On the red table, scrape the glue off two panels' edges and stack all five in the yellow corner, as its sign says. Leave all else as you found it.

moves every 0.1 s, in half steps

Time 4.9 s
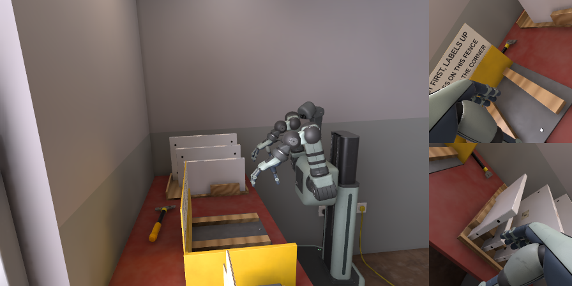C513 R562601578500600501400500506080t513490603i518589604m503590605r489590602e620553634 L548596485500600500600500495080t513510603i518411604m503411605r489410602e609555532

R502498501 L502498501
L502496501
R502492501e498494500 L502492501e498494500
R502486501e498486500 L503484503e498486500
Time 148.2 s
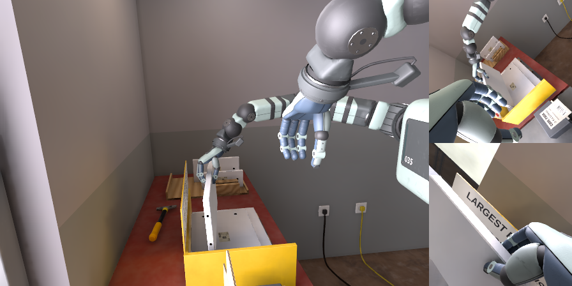C513 R494580447504597476403499478011t513527604i513552605m503550605r490547602e583517479 L537530349500600499519499402036t512485604i518436605m503436605r490436602e601482287

R504518501
hold
hold
hold
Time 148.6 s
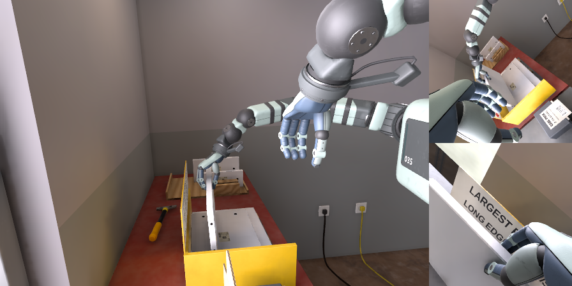C513 R494583447504597476403498478011t512527604i514552605m503550605r489548602e583519479 L537530349500600499519499402036t512485604i518436605m503436605r490436602e601482287

hold
hold
R504494499
hold
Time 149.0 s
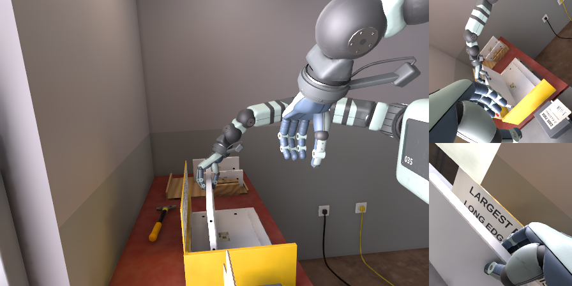C513 R493583447504597476402498478011t512527604i514552605m503550605r489548603e583519479 L537530349500600499519499402036t512485604i518436605m503436605r490436602e601482287

hold
R502508500
R498524499
R498528499
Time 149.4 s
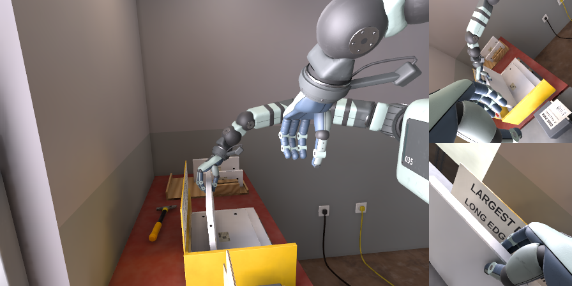C513 R493586447504597476403498478011t512527604i514552605m503550605r489548602e582521478 L537530349500600499519499402036t512485604i518436605m503436605r490436602e601482287

R500518500e491522490
R504514501e495522495
R511514501500500502500
R533512506501500512500
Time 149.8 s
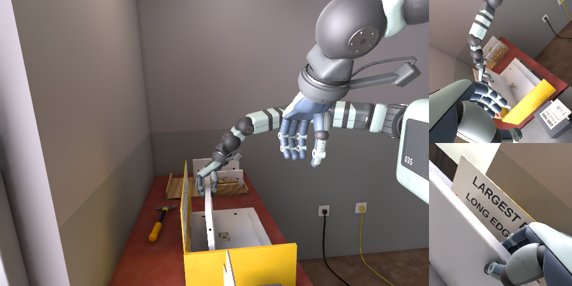C513 R493590447503597476403497478011t512527604i514552605m503550605r489548603e582525478 L537530349500600499519499402036t512485604i518436605m503436605r490436602e601482287

R554512509500502523500
R571516511499502529500t499532483i503478490
R580520513498502533500
R582528512497500536500
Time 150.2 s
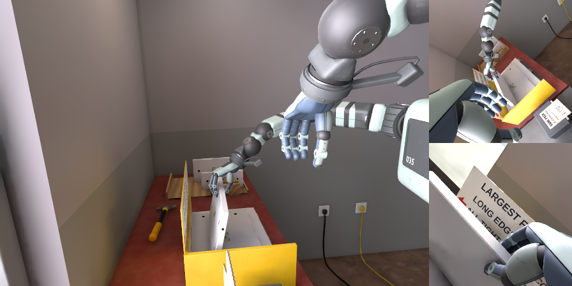C513 R505591447481595475405475479011t512526604i515551605m503550605r489548602e596528496 L537530349500600500519500402036t512485604i518436605m503436605r490436602e600482287

R577536511497498536500i501480491m501491496
R573544510499498535500
R570552509499496535500i499482492
R566558508501496537500i495487495m500493498r500497499
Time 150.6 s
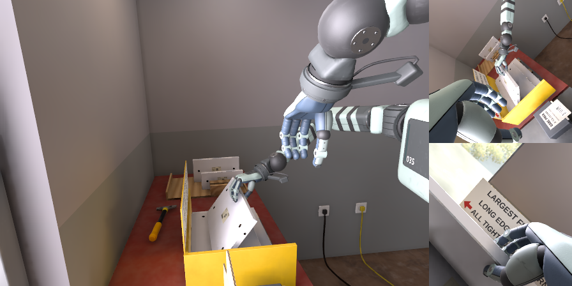C513 R520598449456586473416450478012t511524604i522549604m504549604r489547602e612538507 L537530349500600499519499402036t512485604i518436605m503436605r490436602e600482287

R563562503501496537500t499527489i497491497m500495498r500497499
R561574505501496537500t501510498i502496499m500497499r500498500e522584490
R555580505503496536500t502499500i504499500m500499499r501499500
R546582503504498532500i502499500m500499499r501500500
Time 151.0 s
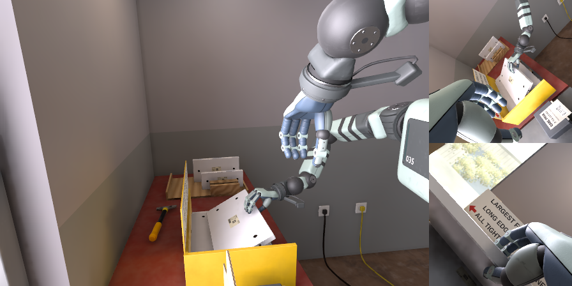C513 R531612451434570472435428476017t511521605i521552605m503550605r489549603e617555505 L537529349500600499519499402036t512485604i518436605m503436605r490436602e600482287

R535578499505498528500t501501499i502500499m500500499
R524564498505498521500t500503499i501500499r500501499
R518550497503498514500t500503499i501502499m501502500r500504499
R516530498502500508500t499502499i499506500m501507500r500508499
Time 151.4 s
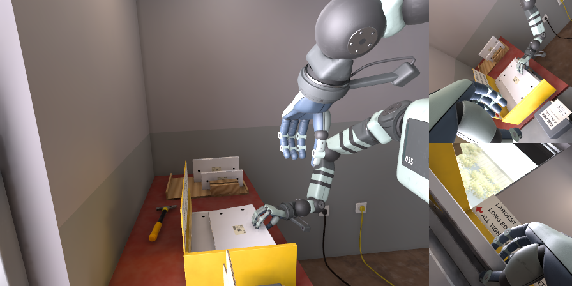C513 R536626451423558473448419473025t512515604i524554605m504552604r490550602e617571497 L537530349500600499519499402036t512485604i518436605m503436605r490436602e600482287

R520514499i497509500m500510500r500512500
R532500502t500503500i496507501m499507501r500509500
R545500505502500500500t501504500i496502501
R551500506t501504500r500501500
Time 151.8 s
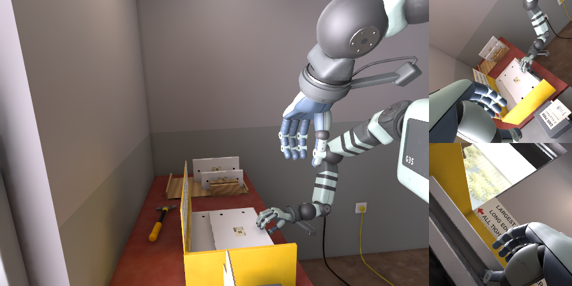C513 R543628451422557474450418473031t512518604i520562605m503561605r490561602e619572497 L537530349500600499519499402036t512485604i518436605m503436605r490436602e600482287

R549500504t500501500i498499500
R532500502
hold
R502500500
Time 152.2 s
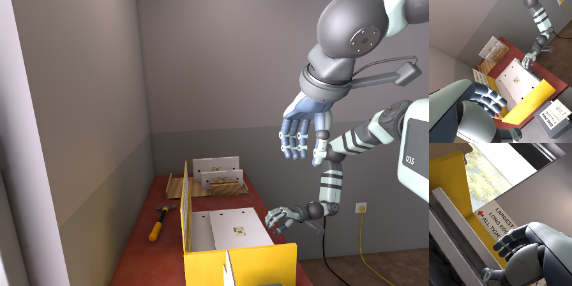C513 R549628452422557474450418472029t512519604i518561605m503561605r490561602e622571499 L537530349500600499519499402036t512485604i518436605m503436605r490436602e600482287

Rt500499500
hold
hold
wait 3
R501498498501504489500t500503500i500496500m500496500r500497500
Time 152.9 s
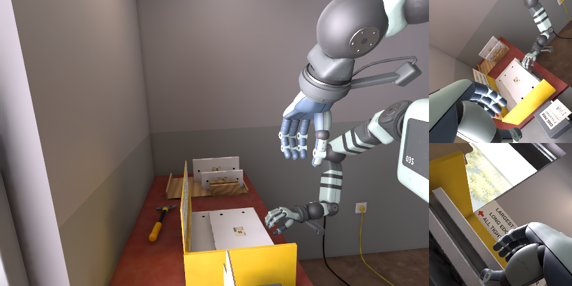C513 R549628452422557474449418472030t512518604i518561605m503561605r490561602e622571499 L537530349500600499519499402036t512485604i518436605m503436605r490436602e600482287

R501496496501510479500t500504500i500495500m500495500r500495500e507476519
R502494491501514473500i500495500m500495500r500495500
R502494491503516470500t500504500i500494500m500495500r500495500
R502494491504516468500i500495500m500495500r500495500
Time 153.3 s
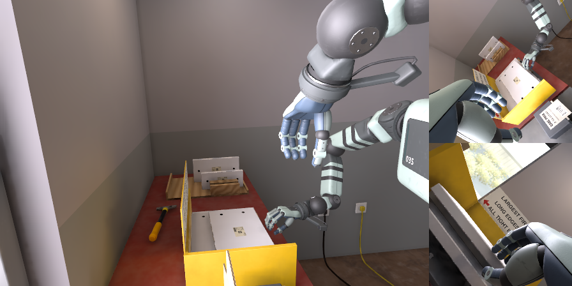C513 R549628451432571482432430477020t512522604i518555605m503555605r490556602e623565503 L537530349500600499519499402036t512485604i518436605m503436605r490436602e600482287

R501494489504516468500t500503500i500494500m500495500r500495500
R501494489504516466500t500503501i500494500m500495500r500495500
R501494489502516467500t500503500i500494500m500494500r500495500
R500494492502516468500t500504500i500494500m500494500r500495500
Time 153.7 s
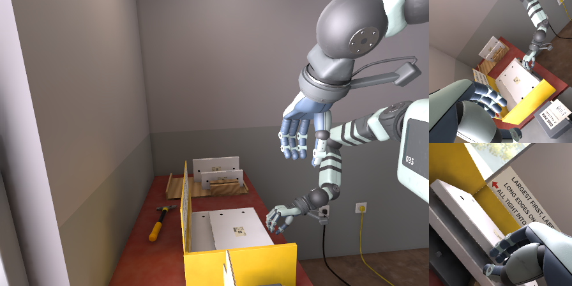C513 R550627449451587491415450485010t513525605i518548606m503549606r490550602e622559505 L537530349500600499519499402036t512485604i518436605m503436605r490436602e600482287

R496496491504514468500t500506500i500494500m500494500r500495500
R475498490504510474500m500495500r500495500
R448498491501506481500t500505500r500496500e460480490
R430500493502502485500t500506500r500497500e452482483
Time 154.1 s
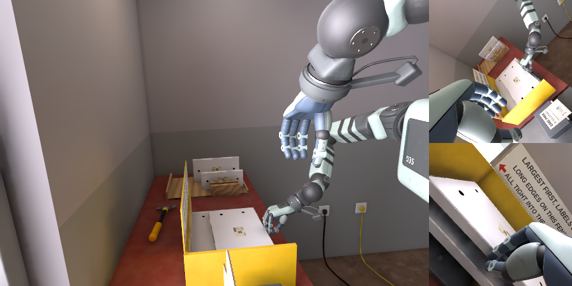C513 R545627447467594497406467491000t513531605i518542606m503539604r490544602e615554505 L537529349500600499519499402036t512485604i518436605m503436605r490436602e600482287

R422502493501502487500t500506500e447486477
R426502494499502490500t500505498i500497499m500502501e450492474
R441504495500500492500i500497499
R451504496t500504498
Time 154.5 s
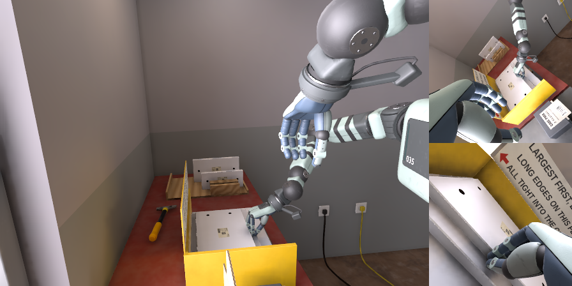C513 R530627446474597498404474492000t513533605i518542605m504538603r490542602e605552500 L537530349500600499519499402036t512485604i518436605m503436605r490436602e600482287

R460506496t500506498
R479506497
R494504501
R517500510
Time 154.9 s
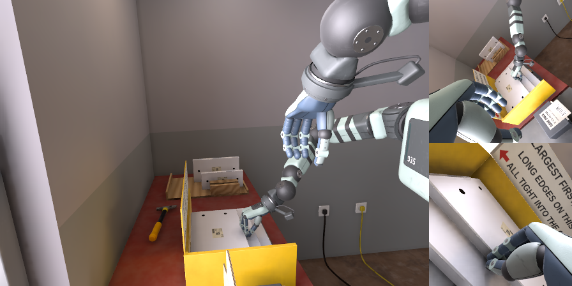C513 R525627446474597498404474492000t513532605i518540605m504536602r490540601e602552497 L538529349500600499519500402036t512485604i518436605m503436605r490436602e600482287

R540496527
R538496558
R519494590e553484536
R504496604e547486529
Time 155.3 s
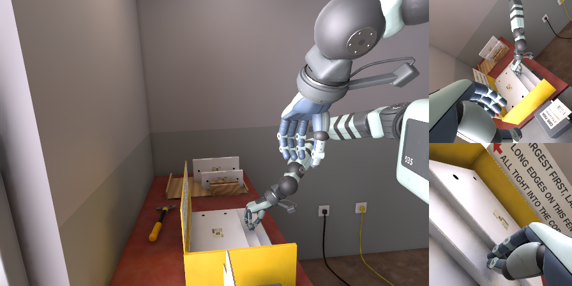C513 R530626457475597498404475492000t512534604i518542605m504540605r490542602e611549504 L537530349500600499519499402036t512485604i518436605m503436605r490436602e600482287

R495498609e537484522
R491498610e531486517
R491500610
R491500610
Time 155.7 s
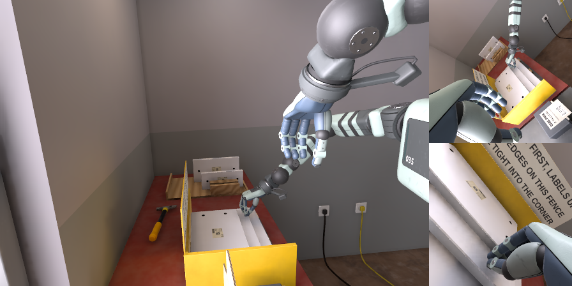C513 R529626482475597497404475492000t512534604i518542605m504540605r490542602e619545508 L537530349500600499519499402036t512485604i518436605m503436605r490436602e600482287

R487498604
R462498576
R430500543
R408502511
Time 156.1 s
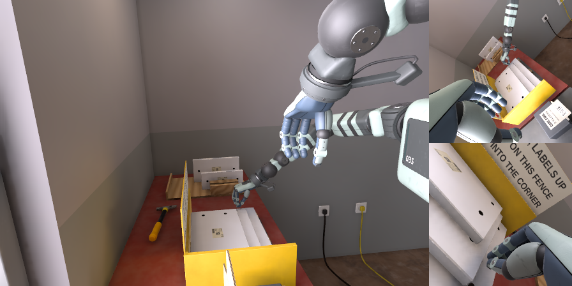C513 R520627499475597497404474492000t512534604i518542605m504540605r490542602e613546506 L538529349500600499519499402036t512485604i518436605m503436605r490436602e600482287

R405504491
R430502477
R462500466e467518469
R488498462
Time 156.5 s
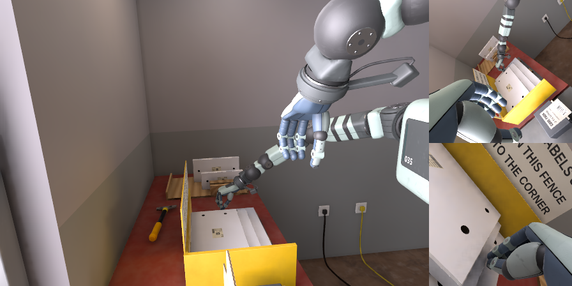C513 R504628495475597497404475492000t512534604i518542605m504540605r490542602e600550497 L536530349500600499519499402036t512485604i518436605m503436605r490436602e600482287

R500498459
R500498459
R494500454
R486500460
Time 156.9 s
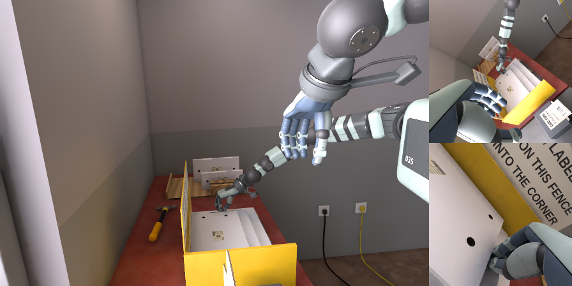C513 R503628487475597498404474492000t512534604i518542605m504540605r490542602e599550496 L537529349500600499519499402036t512485604i518436605m503436605r490436602e600482287

R482498470
R487498474t500504499
R493496479
R496494493i500501500
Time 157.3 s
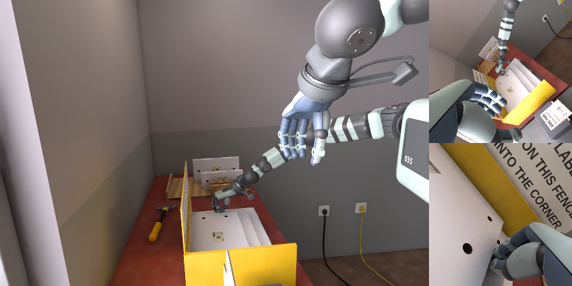C513 R501628486475597498404475493000t511533605i517539605m504540605r490542602e597550494 L537529350500600499519499402036t512485604i518436605m503436605r490436602e600482287

R498492509
R501490518t501504498
R504488522
R506490515
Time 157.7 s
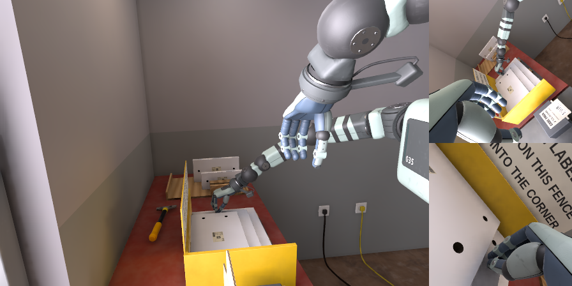C513 R500626488475597497404475492000t512534604i518542605m503541605r490542602e597550494 L537530348500600500519500402036t512485604i518436605m503436605r490436602e601482287

hold
R503498503
hold
R502498501
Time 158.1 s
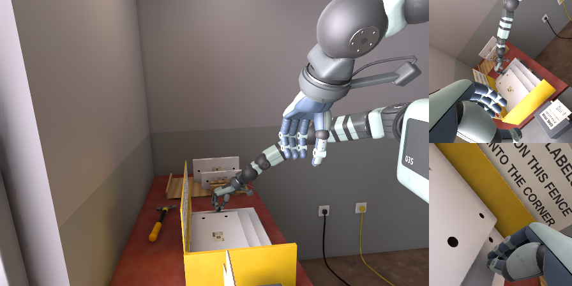C513 R500626490475597498404474492000t512534604i518542605m503541605r490542602e597549494 L537530349500600499519499402036t512485604i518436605m503436605r490436602e600482287

R505498526500508500500
R506498554500518500500
R505510561500520500500
R504522547500516500500t500504499
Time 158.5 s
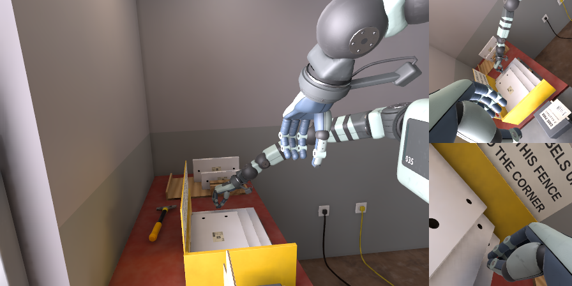C513 R501627499475597500403475502000t512534604i518542605m503541605r490542602e598550494 L537530349500600499519499402036t512485604i518436605m503436605r490436602e600482287

R499528513
R496526483
R494516467i500497499
R491504465
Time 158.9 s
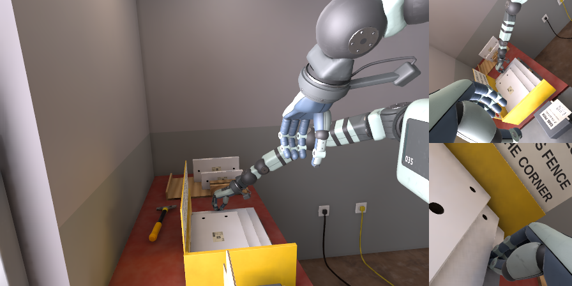C513 R500633498475597501403475505000t512535604i518542605m503541605r490542602e595554491 L537530349500600499519499402036t512485604i518436605m503436605r490436602e600482287

R487498466
R482498463
R486498469i500499500
R491496471498498500500t502510497i500496499m500498499
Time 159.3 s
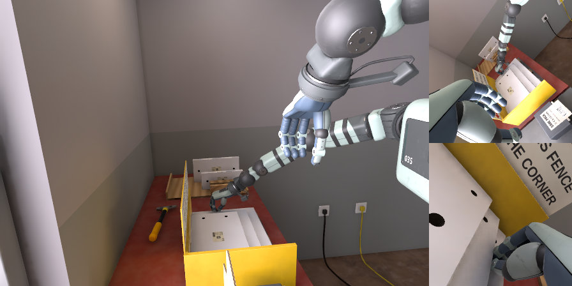C513 R497633497475597502403475506000t511534604i517540605m503541605r490542602e593555488 L537529350500600499519499402036t512485604i518436605m503436605r490436602e600482287

R495494489t504523490i499489495m500495497
R496492507t506534481i498482490m501491495
R498488517t506533480i498481489
R504486522t507530481
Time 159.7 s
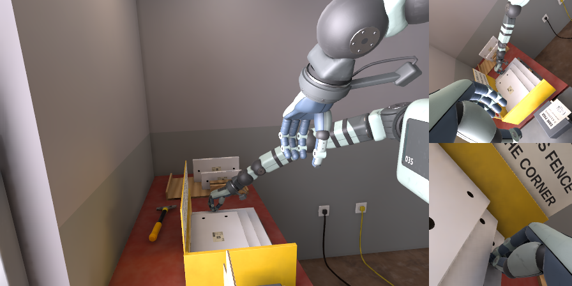C513 R496632498475597501403475505000t510541602i517538604m502540605r490542602e592555486 L537530348500600499520499402036t512485604i518436605m503436605r490436602e601482287

R506490517t506524486i498485492m502492496
Rt506524485m502492495
Rt506521487i498487493m502493496
R502496500t505517490i498489494m502494496
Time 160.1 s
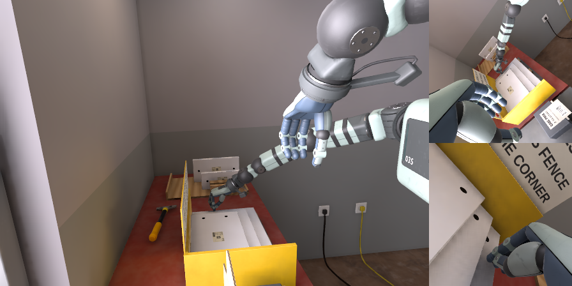C513 R496631500475597501403475505000t512543602i518538604m504541605r490542602e592555487 L537529349500600499519499402036t512485604i518436605m503436605r490436602e600482287

Rt502507497i499495498m500496498
Rt502510495i499493497m501496498
R504488499t501504498i500497499m500497499
R510458506t500494501i500502501m500500501e515474527
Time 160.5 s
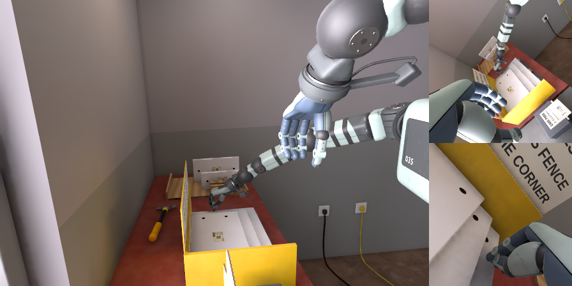C513 R496630500475597501403475505000t512542602i520539604m503541605r490542602e593554488 L537530349500600499519499402036t512485604i518436605m503436605r490436602e600482287

R523428517500496500500t499493501i500503501m500501501r500501500e534454551
R539414525501484496500t499486502i502509503m499510502r499509501
R555412529500472494500t499475502i503521504m498524503r499521501 Le491506498
R564416531500466492500t499471501i501527502m499522501r500524500
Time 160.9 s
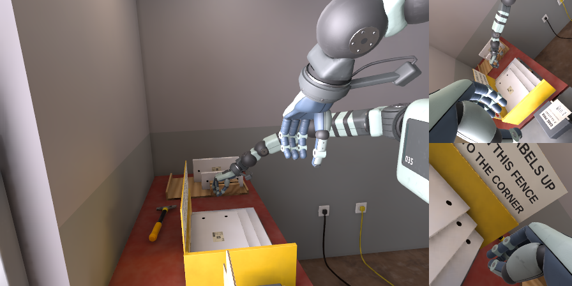C513 R504613505477597499403477495007t511529603i521548607m502551607r489551603e602541500 L537530349500600499519499402036t512485604i518436605m503436605r490436602e600482287

R568424532501464489500t500480500i500521501m501519499r501515499
R566430531501462489500i498508498m501509498r501509499 Le489508499
R566440531501462489500t501496500i498506497
R568452532501462489500i498505497 L501498498
